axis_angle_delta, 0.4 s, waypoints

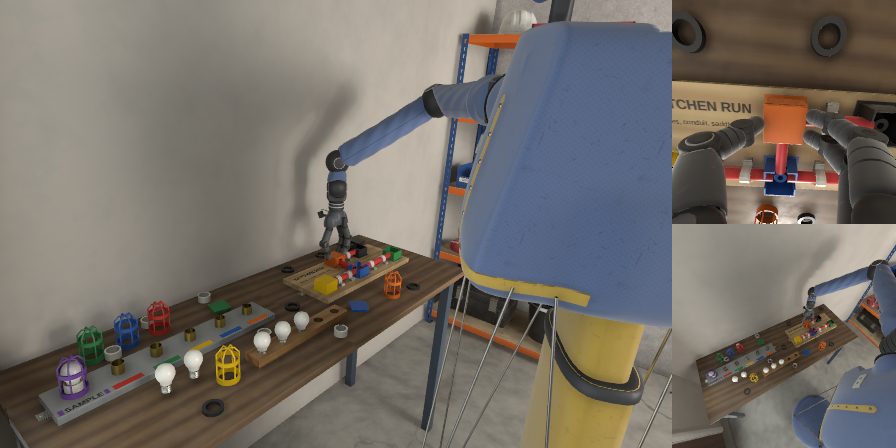R 595 -644 70, -2 1 -100, -44 -90 0, 53, tips 0 -37 177, 15 38 178, -15 38 178. Base. Camera 239 963 744, 21 -92 -32, -97 -23 5

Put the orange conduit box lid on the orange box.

position: 0.1 0.1 0.0; rotation: 0.39 -0.91 0.17 0.1; gripper: 5.6; thumb: 0.0 -0.2 0.0; index: 0.0 0.2 0.0; middle: 0.0 0.2 0.0
base: 0.0 0.0 0.0
